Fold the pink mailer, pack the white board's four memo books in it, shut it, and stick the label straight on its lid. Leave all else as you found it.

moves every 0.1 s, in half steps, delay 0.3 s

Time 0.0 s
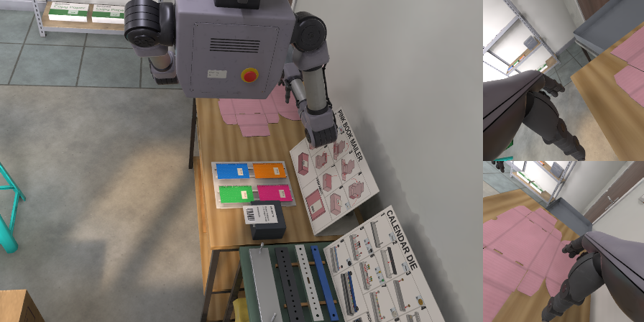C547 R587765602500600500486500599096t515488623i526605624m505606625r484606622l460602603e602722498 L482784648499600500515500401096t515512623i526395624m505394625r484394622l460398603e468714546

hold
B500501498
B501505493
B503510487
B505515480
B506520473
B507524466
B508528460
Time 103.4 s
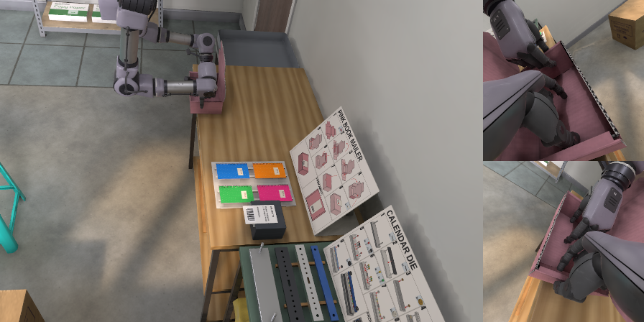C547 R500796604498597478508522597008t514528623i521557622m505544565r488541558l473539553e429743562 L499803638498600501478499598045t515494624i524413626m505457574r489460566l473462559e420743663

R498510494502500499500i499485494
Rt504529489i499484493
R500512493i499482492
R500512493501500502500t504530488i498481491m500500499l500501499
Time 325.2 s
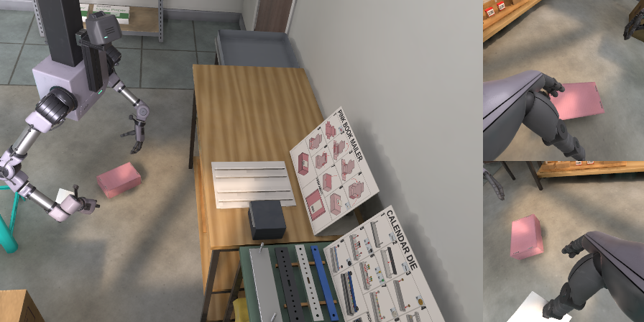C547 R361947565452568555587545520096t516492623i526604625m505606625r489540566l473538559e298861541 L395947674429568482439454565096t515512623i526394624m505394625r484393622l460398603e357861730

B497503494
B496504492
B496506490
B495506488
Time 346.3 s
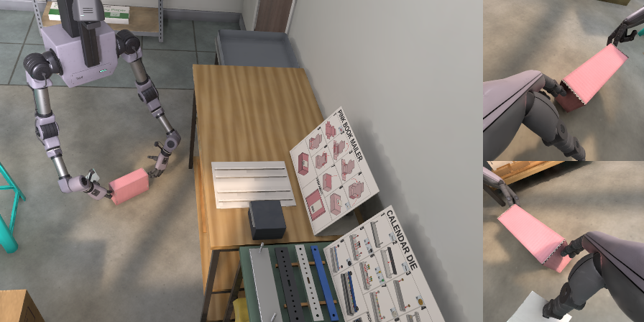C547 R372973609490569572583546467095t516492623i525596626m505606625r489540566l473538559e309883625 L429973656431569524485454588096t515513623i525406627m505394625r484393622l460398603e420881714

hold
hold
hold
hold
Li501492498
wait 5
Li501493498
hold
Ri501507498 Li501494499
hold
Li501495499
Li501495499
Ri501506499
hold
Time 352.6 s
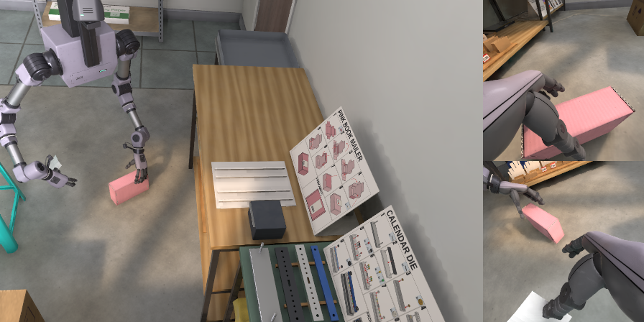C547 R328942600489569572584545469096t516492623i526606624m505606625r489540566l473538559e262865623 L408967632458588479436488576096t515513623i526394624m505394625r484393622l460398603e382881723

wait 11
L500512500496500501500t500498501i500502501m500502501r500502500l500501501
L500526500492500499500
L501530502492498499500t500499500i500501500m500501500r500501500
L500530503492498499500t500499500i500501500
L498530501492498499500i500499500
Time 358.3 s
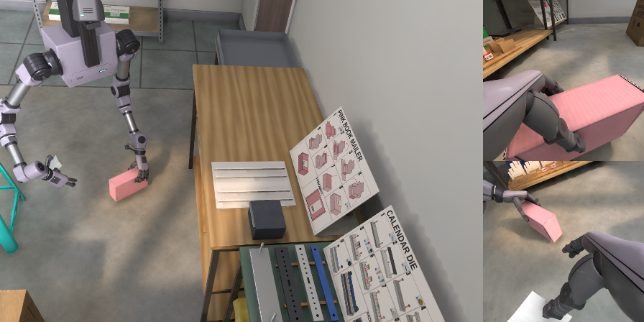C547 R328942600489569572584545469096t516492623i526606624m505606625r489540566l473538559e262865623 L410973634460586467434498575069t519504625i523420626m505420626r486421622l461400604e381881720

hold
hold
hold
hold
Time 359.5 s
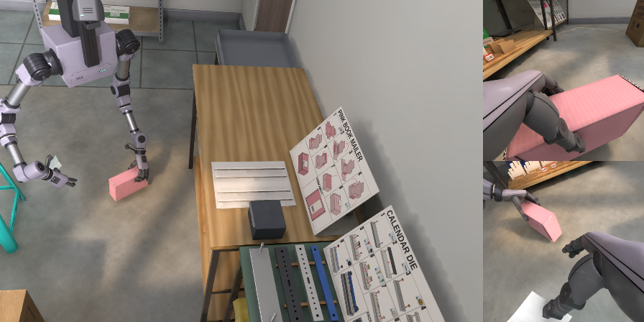C547 R328941600490569572584545469096t516492623i526606624m505606625r489540566l473538559e262865623 L410972634460586467434498575069t519504625i523420626m505420626r486421622l461400604e381881720

R499462498e502464499 L500462500e501462502
R500458500e500460500 L498458501e500458503
R500452500e499456498 L500452500e499458506
R500450500e496454498 L500448500e499458508
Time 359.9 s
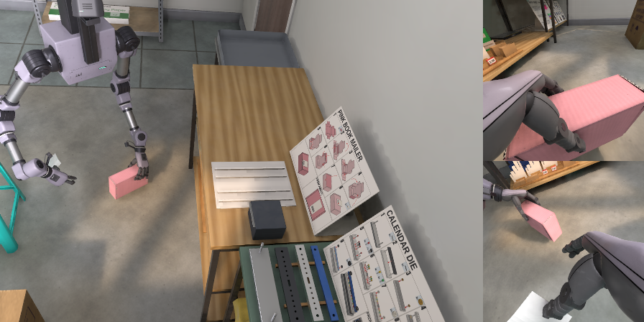C547 R328935600489569572584545469096t516492623i526606624m505606625r489540566l473538559e262858622 L410966634460586467434498575069t519504625i523420626m505420626r486421622l461400604e381874720

R500454500e499458498 L502452499e499460506
R500458500e500460500 L502456499e501458502
R500462500e503462500 L502460499e502460499
R501460502e503460500 L500458500e500458500
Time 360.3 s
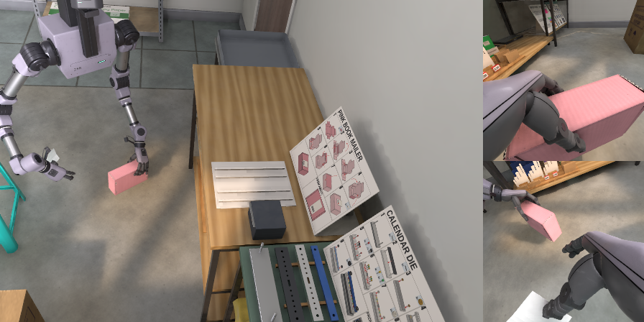C547 R328926600489569572584545469096t516492623i526606624m505606625r489540566l473538559e261850622 L410957634460586467434498575069t519504625i523420626m505420626r486421622l461400604e381867721

R501458502t501500500e503460500 L500458500e500458500
R500458500e502460499 L500458500e500458500
R500456500e500458497 L500456500e501458502
R500458500e502460499 L500458500e501458502
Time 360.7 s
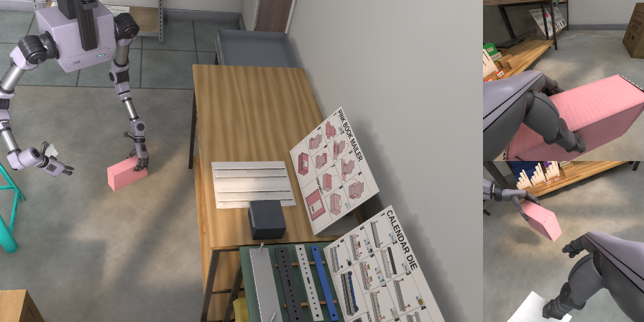C547 R328916600489569572584545469096t516492623i526606624m505606625r489540566l473538559e261839622 L410946634460586467434498575069t519504625i523420626m505420626r486421622l461400604e381855721

R500460500t499500500e502460499 L500458500e501460502
R500460500e502462499 L502458499e501460502
R500460500e502462499 L503460500e500460500
R500462500e503462500 L501460502e502460499
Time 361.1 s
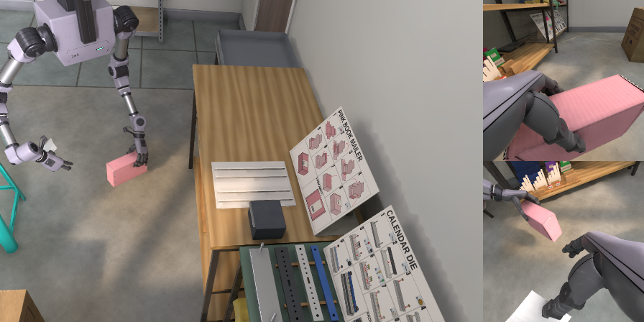C547 R328906600489569572584545469096t516492623i526606624m505606625r489540566l473538559e261830622 L410937634460586467434498575069t519504625i523420626m505420626r486421622l461400604e381846721

R500458500e502460499 L500456500e500458500
R500458500e502458499 L500458500e500458500
R499460498e502460499 L500460500e502458499
R500458500e502460499 L500456500e500458500
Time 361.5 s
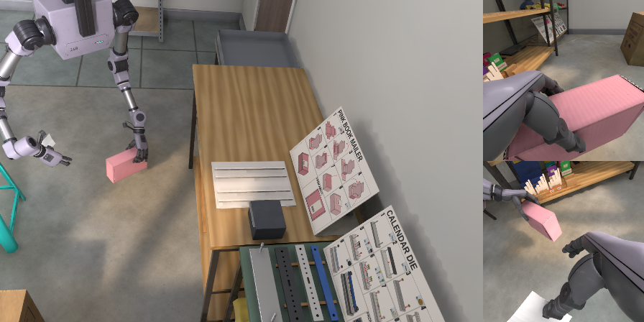C547 R328898600489569572584545469096t516492623i526606624m505606625r489540566l473538559e261821622 L410928634460586467434498575069t519504625i523420626m505420626r486421622l461400604e381837721

R502458499e502460499 L500456500e500458500
R500458500e502460499 L500458500e501460502
R500458500e502460499 L502460499e500460500
R500462500e503462500 L500460500e502460499
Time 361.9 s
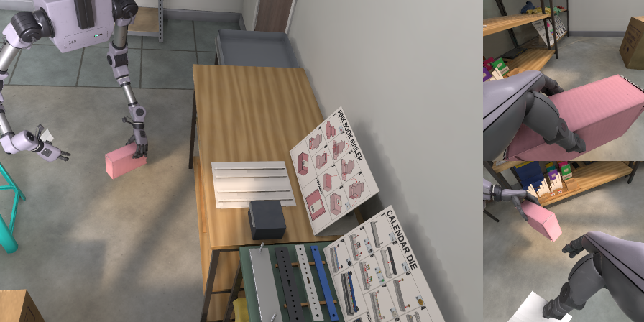C547 R328888600489569572584545469096t515492623i526606624m505606625r489540566l473538559e261811622 L410919634460586467434498575069t519504625i523420626m505420626r486421622l461400604e381828721

R500462500e503462500 L500458500e500460500
R500456500e502458499 L500456500e501458502
R500458500e502458499 L500458500e500458500
R500460500e503460500 L500460500e502458499
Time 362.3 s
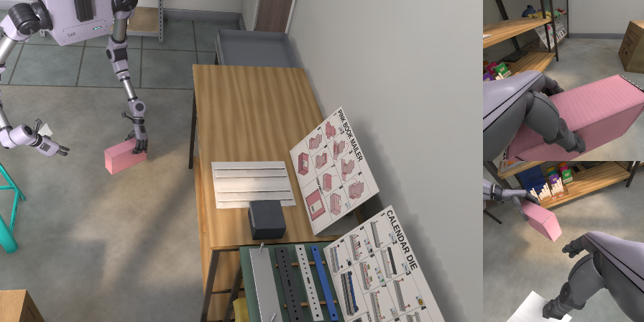C547 R328879600489569572584545469096t515492623i526606624m505606625r489540566l473538559e261803622 L410910634460586467434498575069t519504625i523420626m505420626r486421622l461400604e381819721

R500458500e502458499 L502456499e501458502
R500456500e499458498 L502454499e500458503
R500460500e502462499 L500460500e500460500
R500460500e502460499 L500460500e500460500
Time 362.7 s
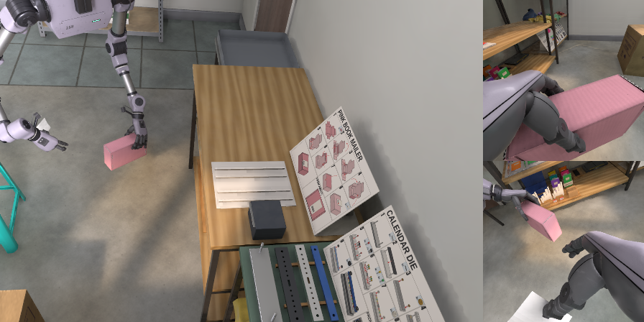C547 R328871600489569572584545469096t515492623i526606624m505606625r489540566l473538559e261796622 L410902634460586467434498575069t519504625i523420626m505420626r486421622l461400604e381812721

R500460500e502460499 L500458500e501460502
R500458500e502460499 L501458502e501458502
R500460500e502460499 L501460502e500458500
R500462500e504462499 L500462500e500458497
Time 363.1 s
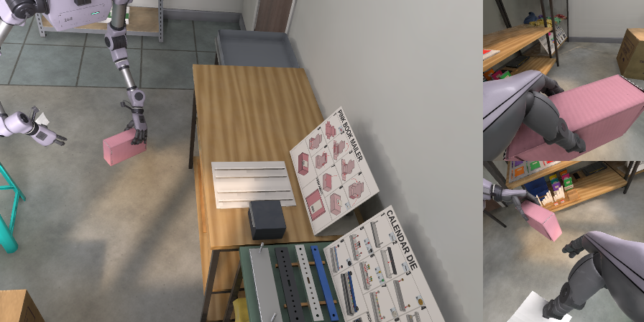C547 R328861600489569572584545469096t515492623i526606624m505606625r489540566l473538559e261784622 L410891634460586467434498575069t519504625i523420626m505420626r486421622l461400604e381801721

R500470500e508466501 L499468498e502460493
R500476500e507472502 L500474500e502468493
R500482500e504480499 L502480499e502478496
R500490500e502490499 L500490500e500490500
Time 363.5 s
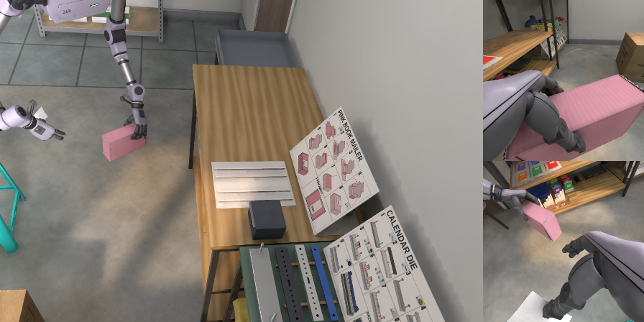C547 R328853600489569572584545469096t515492623i526606624m505606625r489540566l473538559e261777622 L410884634460586467434498575069t519504625i523420626m505420626r486421622l461400604e381794721

hold
hold
R500498500
hold
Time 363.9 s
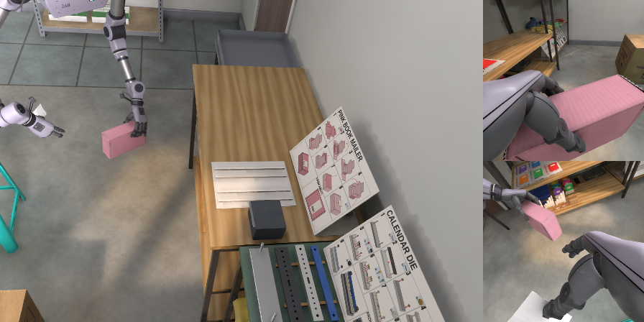C547 R328850600489569572584545469096t515492623i526606624m505606625r489540566l473538559e262773623 L410880634460586467434498575069t519504625i523420626m505420626r486421622l461400604e381789720

hold
Rt501500500
hold
hold
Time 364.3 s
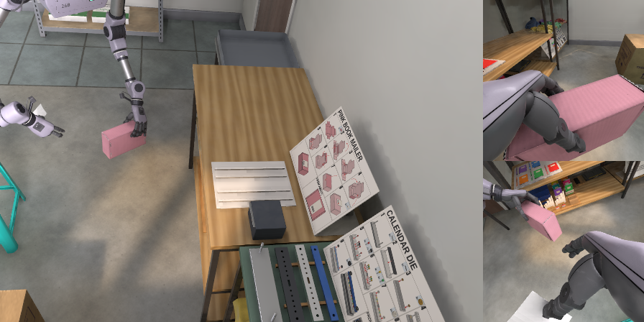C547 R328849600489569572584545469096t515492623i526606624m505606625r489540566l473538559e262773623 L410880634460586467434498575069t519504625i523420626m505420626r486421622l461400604e381789720

hold
hold
Rt499500500
hold
hold
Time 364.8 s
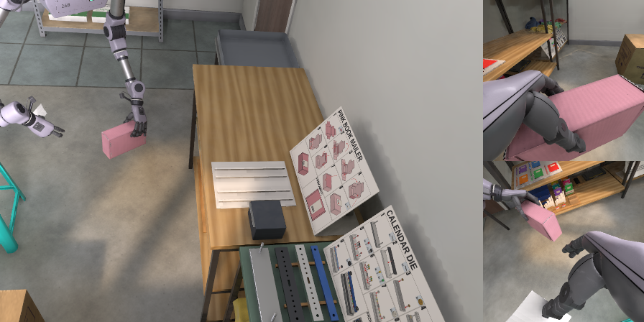C547 R328849600489569572584545469096t516492623i526606624m505606625r489540566l473538559e262773623 L410880634460586467434498575069t519504625i523420626m505420626r486421622l461400604e381789720

hold
hold
Lt497471502l499501500
hold
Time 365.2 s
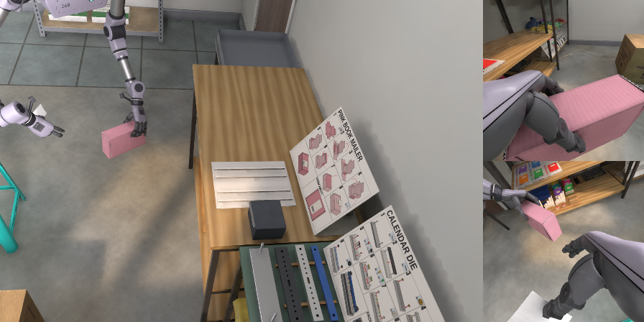C547 R328849600489569572584545469096t515492623i526606624m505606625r489540566l473538559e262773623 L410880634460586467434498575069t519504625i523420626m505420626r486421622l461400604e381789720

Ll499502501
Ll499502501
hold
Ll499501500
Ll499500500
Ll499501500
Ll499501500
Ll498499499
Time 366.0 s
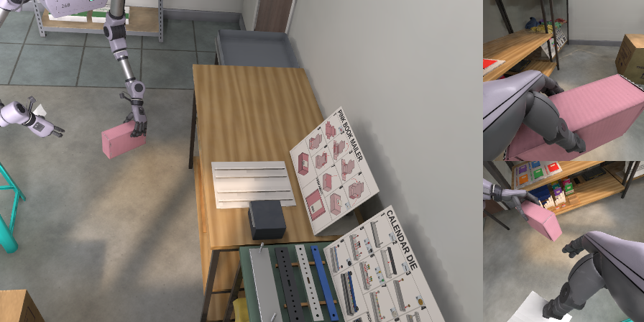C547 R328849600489569572584545469096t515492623i526606624m505606625r489540566l473538559e262773623 L410880634460586467434498575069t519505625i523420626m505421626r486421622l461401605e381789720

Lt499471502l498497498
Lt500472502l501514505
Lt501472502l498500500
Ll501512504
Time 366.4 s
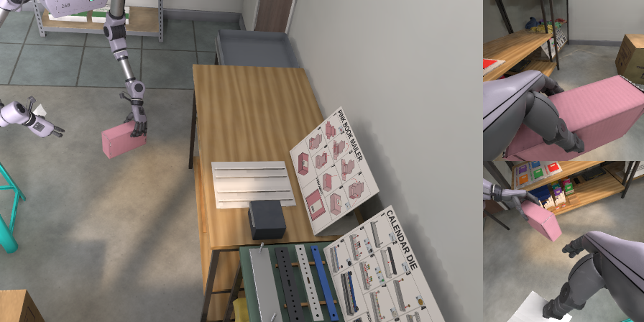C547 R328849600489569572584545469096t515492623i526606624m505606625r489540566l473538559e262773623 L410880634460586467434498575069t517504625i523420626m505420626r486420622l461399603e381789720

R500498500 Lm500512496l500508503
R500494500 L501494502l500509503
R500488500e502490499 L500486500t499471502i498520496l498502501e501488502
R500480500e504480499 L500480500m500512497r501506499l497500500e502478499
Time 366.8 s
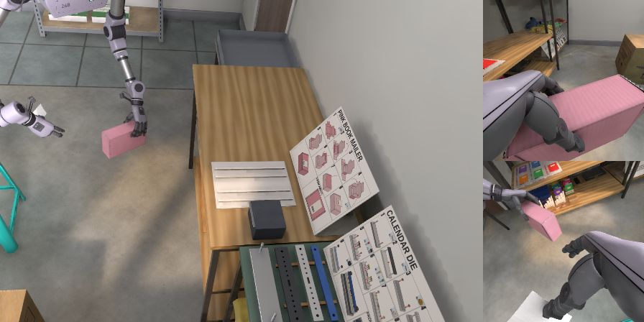C547 R328849600489569572584545469096t515492623i526606624m505606625r489540566l473538559e262773623 L410880634460586467434498575069t519504625i523420626m505420626r486420622l463409608e381789720

R500474500e504474499 L502472499l497500500e500470497
R502468499e503468500 L502466499l497501500e500466500
R500462500e502462499 L500460500l497502500e501462502
R500456500e499458498 L500454500r501505499l497502500e499458506
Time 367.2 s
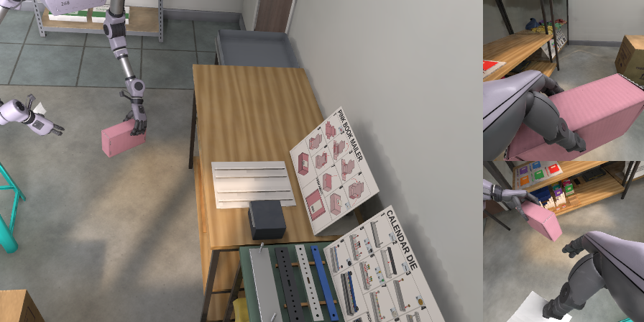C547 R328846600489569572584545469096t515492623i526606624m505606625r489540566l473538559e262770622 L410877634460586467434498575069t519504625i523420626m505420626r486421622l463408608e381786720

R500450500e496454498 L500448500l497502501e499458508
R500452500t501500500e496456498 L500452500l496503501e499458506
R500454500e499458498 L500454500l496502500e500458503
R500458500e502460499 L500458500l496501500e501460502
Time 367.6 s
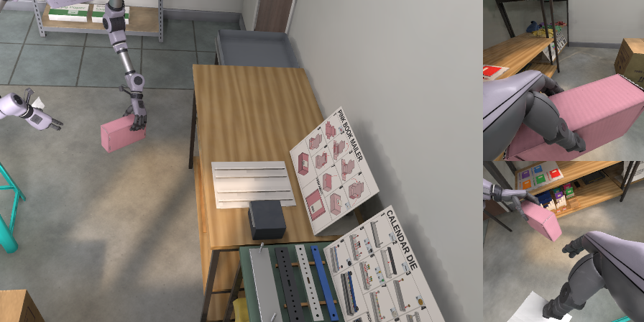C547 R328835600489569572584545469096t515492623i526606624m505606625r489540566l473538559e261759622 L410866634460586467434498575069t519504625i523420626m505420626r486421622l462408607e381776721

R500460500e502462499 L502460499l495501500e501460502
R500460500e502460499 L502458499l495502500e501460502
R500462500t499500500e503462500 L502460499l495503500e500460500
R500462500e503462500 L501460502l495502500e501460502
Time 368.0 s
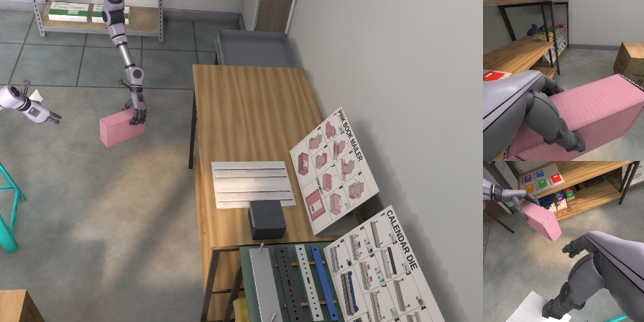C547 R328826600489569572584545469096t516492623i526606624m505606625r489540566l473538559e261750622 L410856634460586467434498575069t519504625i523420626m505420626r486421622l462408607e381767721

R500460500e503462500 L500460500t500471502l495503500e500460500
R500458500e502460499 L500458500l494503501e500460503
R500458500e502460499 L500458500l494503500e500460500
R500462500e503462500 L500460500l494502500e500460500
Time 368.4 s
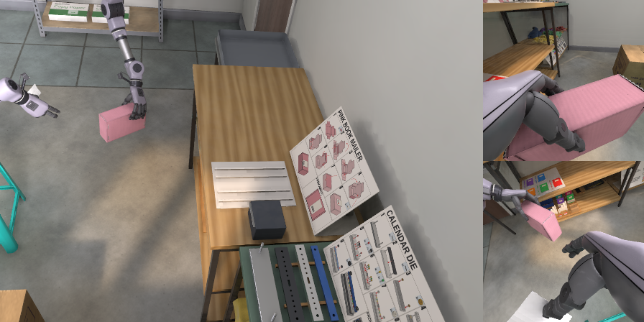C547 R328817600489569572584545469096t515492623i526606624m505606625r489540566l473538559e261741622 L410848634460586467434498575069t519504625i523420626m505420626r486420622l463409607e381758721

R500460500e502460499 L500458500l493502500e501460502
R500458500e502460499 L502456499t501471502l493503500e501458502
R500460500e503460500 L500458500l493503500e500458500
R500458500e502460499 L500458500l492502500e500458500
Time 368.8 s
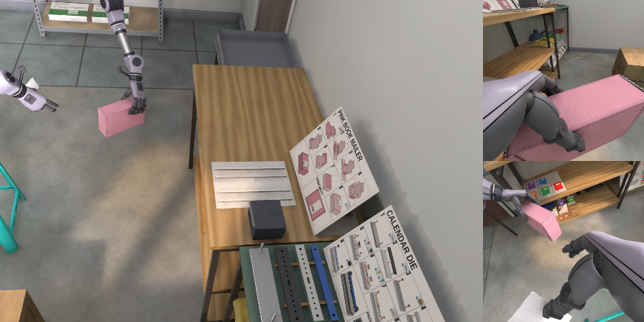C547 R328808600489569572584545469096t515492623i526606624m505606625r489540566l473538559e261732622 L410838634460586467434498575068t519504625i523420626m505420626r486420622l463410607e381749721

R500458500e502460499 L500458500l492503500e500458500
R500460500e503460500 L500460500l492503501e502460499
R500458500e502460499 L500458500l492503501e501458502
R500460500e502460499 L500458500l492503500e501460502
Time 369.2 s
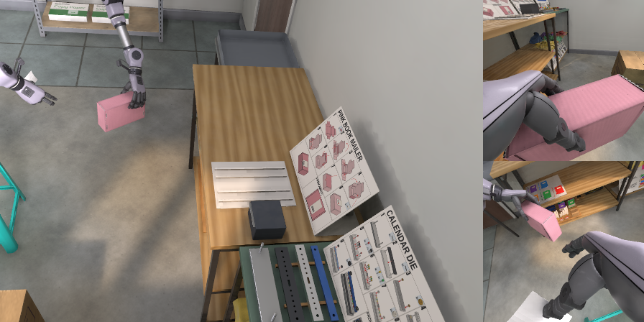C547 R328799600489569572584545469096t515492623i526606624m505606625r489540566l473538559e261723622 L410829634460586467434498575068t519503625i523420626m505420626r486420622l463412607e381740721

R500458500e502460499 L500458500l492502500e501460502
R500460500e503462500 L501460502l492502500e502460499
R500460500e503460500 L503458500l492502500e502458499
R500460500e503460500 L502458499r501506500l492503500e502458499
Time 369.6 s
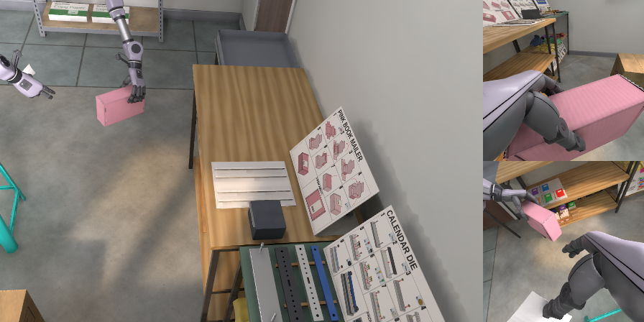C547 R328790600489569572584545469096t515492623i526606624m505606625r489540566l473538559e261714622 L410820634460586467434498575068t519503625i523420626m505420626r486420622l464413607e381731721

R500456500e502458499 L500456500l492502500e500458503
R500458500e502460499 L500458500r501506499l492503501e500458500
R500458500e502460499 L500458500r501507499l492503501e500458500
R500460500t501500500e502462499 L500458500t501471502r501507499l492502500e500460500
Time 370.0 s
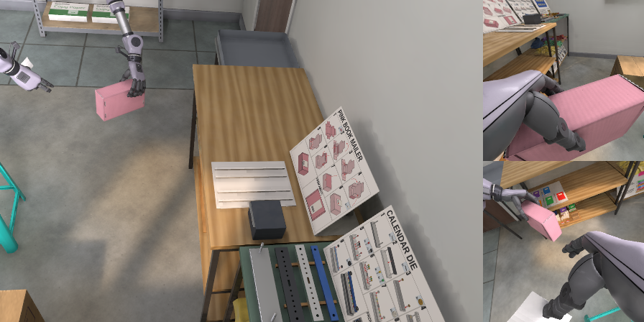C547 R328781600489569572584545469096t515492623i526606624m505606625r489540566l473538559e261705622 L410811634460586467434498575068t519503625i523420626m505420626r486420622l464413607e381722721

R500458500e502460499 L500456500m501512497r501506499l491501500e500458503
R500458500e502460499 L500458500m501512497r501506499l491502500e500458500
R500458500e502460499 L500458500t500471502i499521496m501513497r501506499l491502500e500458500
R500460500e502460499 L500460500i499521496m501513497r501506499l491502500e500460500
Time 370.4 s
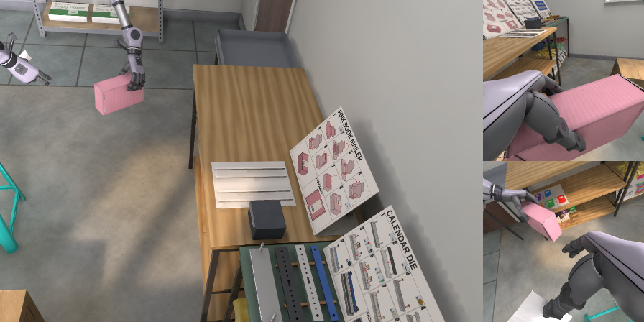C547 R328772600489569572584545469096t516492623i526606624m505606625r489540566l473538559e261696622 L410802634460586467434498575068t520503625i524420626m505420626r486420622l464413607e381712721

R500464500t499500500e504462499 L500462500i499521496m501513497r501507499l491503500e500460497
R500470500e508466501 L500470500i499521496m501513497r502507499l491503501e504460492
R500478500e507476502 L502478499i499521496m501513497r502507499l492503501e502472493
R500486500e503486500 L500484500m501513497r502507499l491503500e502484499
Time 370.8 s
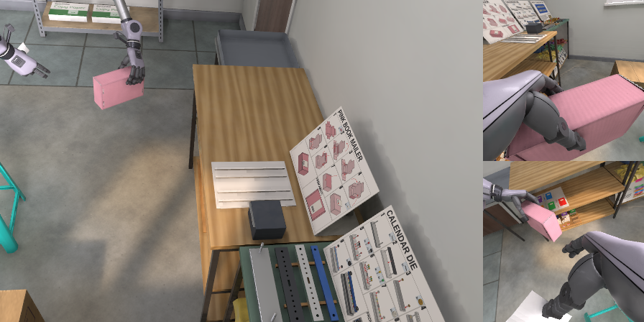C547 R328763600489569572584545469096t516492623i526606624m505606625r489540566l473538559e261687622 L410793634460586467434498575068t520503625i524419626m505420626r486420622l464414607e381703721

Lt499471502m501513497r502507499l491501500
Lm501513497r502507499l491502500
R500498500 Lm501513497r502507499l491503500
Lm501513497r502507499l491502500
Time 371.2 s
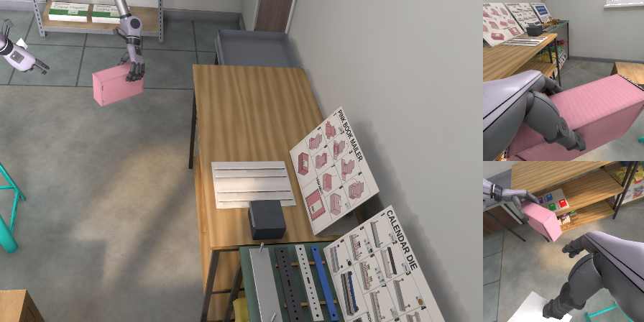C547 R328760600489569572584545469096t515492623i526606624m505606625r489540566l473538559e262683623 L410790634460586467434498575068t520503625i524419626m505420626r486420622l464414607e381699720

Lm501513497r502507499l491503500
Lm501513497r502507499l491503501
Lt499471502m501513497r502507499l491503501
L501496502m501513497r502507499l491503500
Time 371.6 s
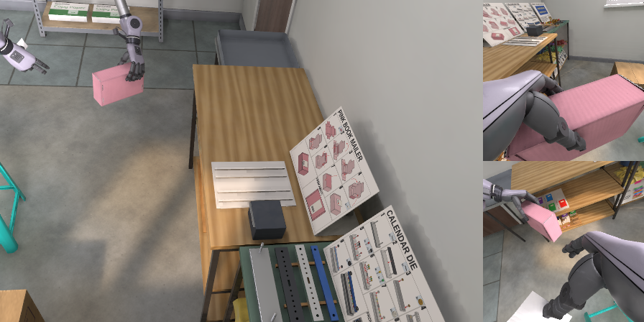C547 R328760600489569572584545469096t515492623i526606624m505606625r489540566l473538559e262683623 L410790634460586467434498575069t520503625i524419626m505420626r486420622l464414607e381699720

R498496504502498499500 L499490506m501513497r502507499l491502500
R497492510500498497500 L496482511m501513497r502507499l491502500
R496490511 L494476515499502498500i499521496m501513496r502507499l491502500
R496492511499498498500 L493472520500502497500t498471502i499521496m501513496r502507499l491503500
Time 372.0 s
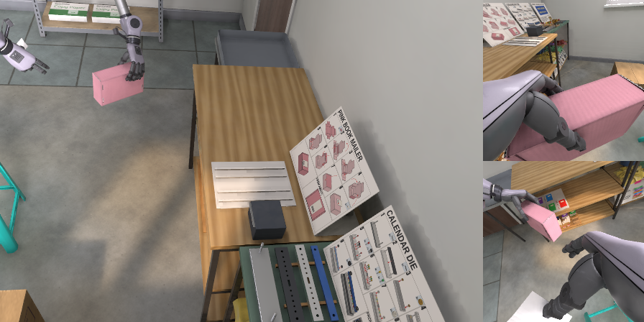C547 R328759600489568572584545470096t515492623i526606624m505606625r489540566l473538559e262683623 L410789635460586467434498575069t520503625i524419626m505420626r486420622l464415607e381699721

R497492510499498496500t501500500 L493468520500500497500m501513497r502507499l491503500
R497492510 L493464523500502497500i499521497m501513497r502507499l491502501
R497490510499498498500 L491462524499502498500t499471502i499521497m501513497r502507499l491502501
R499490511499498498500 L492460526499502498500i499521496m501513496r502507499l491502500
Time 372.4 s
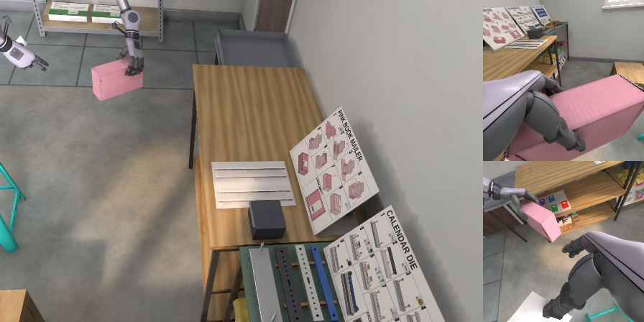C547 R327758603490569572585543471096t516492623i526606624m505606625r489540566l473538559e259681624 L409784639462587468435499576069t519503625i524419626m505420626r486420622l464416607e377697728

R496492511500498497500 L491460527500502497500i499521496m501513496r502507499l490502500
R497492510500498497500t499500500 L489462526499502496500i499521496m501513496r502507499l491503500
R497492510498498497500 L491462524i499521496m501513497r502507499l491503501
R496492511 L493464523499502498500i499521496m501513497r502507499l490503500
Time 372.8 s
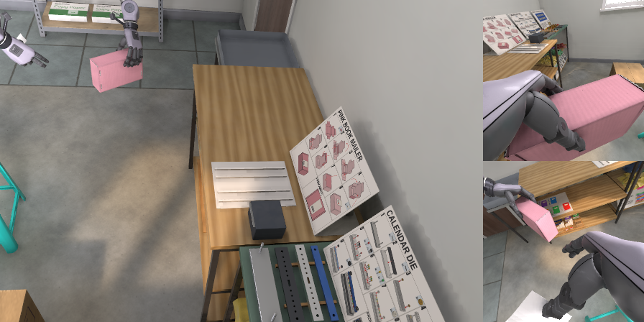C547 R326756605490569571587541472096t516492623i526606624m505606625r489540566l473538559e257680625 L407775644464588469436501577069t519503625i524419626m505420626r486420622l464415607e374693737

R496492511500498497500 L493468520500502497500t500471502i499521496m501513497r502507499l490503500
R497492510 L492470519i499521496m501513496r502507499l490503500
R497492510500498497500 L493474518499502498500i499521496m501514496r502507499l490502501
R497492510 L495480514i499521496m501514496r502507499l490503501
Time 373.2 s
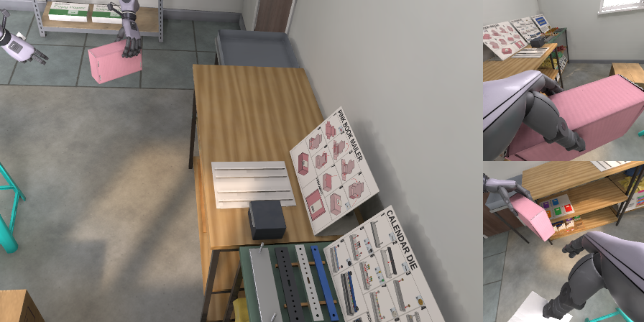C547 R325754607491570570588539472096t515492623i526606624m505606625r489540566l473538559e254678625 L405768649466589469437503578069t519503625i524419626m505419626r486420622l464415607e371689744

Li499521496m501513496r502507499l490503500
L500496500i499521496m501513496r502507499l490503500
Li499521496m501513497r502507499l490502500
Li499521496m501513497r502507499l490502500
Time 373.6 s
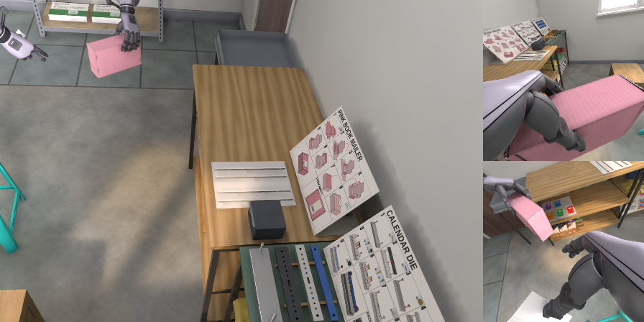C547 R325753609491571570588538473096t515492623i526606624m505606625r489540566l473538559e253676626 L404764652467589469438504578069t519503625i524419626m505420626r486420622l464416607e369687748

Li499521496m501513496r502507499l490503500
Li499521496m501513496r502507499l490503501
R498500501499500498500t501500500 Li499521496m501514496r502507499l490503501
Li499521496m501513496r502507499l490502500
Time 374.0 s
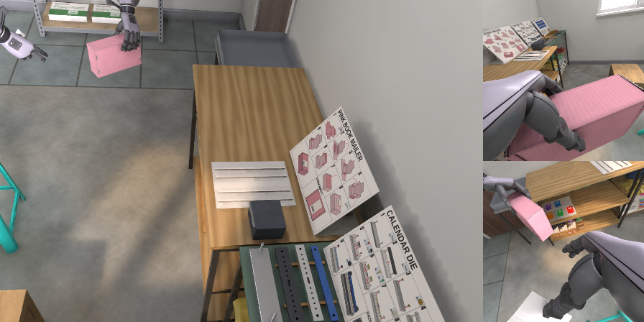C547 R325753609491570570588538473096t515492623i526606624m505606625r489540566l473538559e253676626 L404764652467589469438504578069t519503625i524419626m505419626r486420622l464415607e369687748

Li499521496m501513497r502507499l490503500
Li499521496m501513497r502507499l490503500
Li499521496m501513496r502507499l490503500
Li499521496m501514496r502507499l490503501
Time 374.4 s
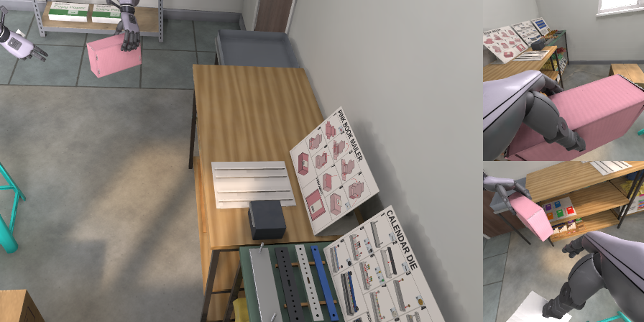C547 R325753609491571570589537473096t516492623i526606624m505606625r489540566l473538559e253676626 L404764652467589469438504578069t519503625i524419626m505420626r486420622l464415607e369687748

Rt499500500 Li499521496m501514496r502507499l490503501
Li499521496m501513496r502507499l490503501
Lt499472502i499521496m501513496r502507499l490502500
Li499521496m501513496r502507499l490502500
Li499521496m501513497r502507499l490502500
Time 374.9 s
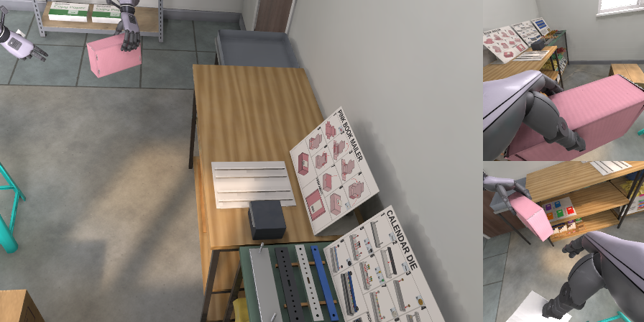C547 R325753609491571570589537473096t516492623i526606624m505606625r489540566l473538559e253676626 L404764652467589469438504578069t519503625i524419626m505420626r486420622l464416607e369687748

Li499521496m501513497r502507499l490503500 B502499502
Li499521496m501513496r502507499l490503500 B506498506
Li499521496m501513496r502507499l490503500 B513497513
Li499521496m501514496r502507499l490503501 B519495519
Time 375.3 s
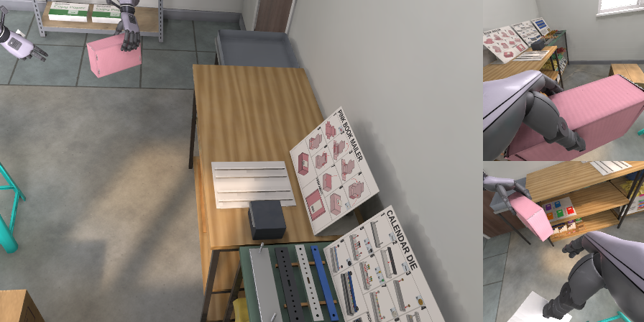C547 R325753609491571570589538473096t515492623i526606624m505606625r489540566l473538559e253676626 L404764652467589469438504578069t519503625i524419626m505420626r486420622l464415607e369687748

Li499521496m501513497r503507499l490503501 B525493526
Li499521496m501513497r503507499l490503500 B531492531
Li499521496m501513496r503507499l489502500 B538491537
Li499521496m501514496r503507499l489502500 B543490543
